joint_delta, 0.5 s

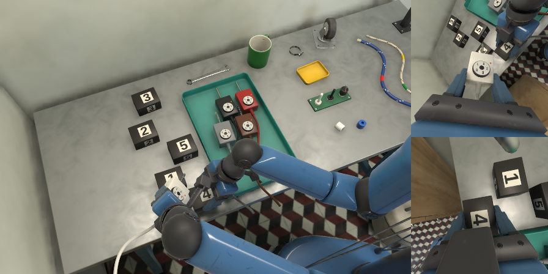R joints 39 -6 111 18 -81 -36, 438 -420 55, 50 -1 -87, -3 -100 0, 65. L joints -45 60 37 26 -73 67, 536 -375 235, -2 -57 -82, -42 75 -51, 54. Torso joints 703. Camera 555 -101 1033, -17 -44 -88, -93 37 0

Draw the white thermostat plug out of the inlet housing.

R501496477502526491512 L500500500500500500490
